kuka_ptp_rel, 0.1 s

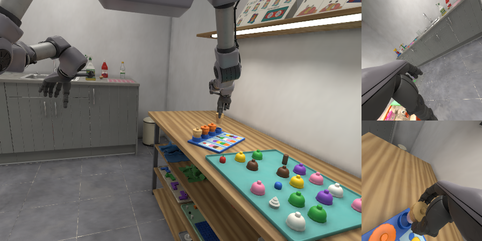R joints 19 20 57 11 -41 14, 553 -488 905, 0 0 -100, 94 -34 0, 45, tips 15 14 124, 23 74 126, 5 73 126, -12 41 60, -27 38 54. L joints -30 23 132 157 76 -125, 312 333 1008, 9 22 -97, -76 -61 -21, 96, tips 15 12 123, 26 -105 124, 5 -106 125, -16 -106 122, -40 -102 103. Torso joints 662. Base. Camera -678 14 1211, 94 -20 -27, -19 -98 8

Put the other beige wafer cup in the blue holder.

R: GRIP(29.7)
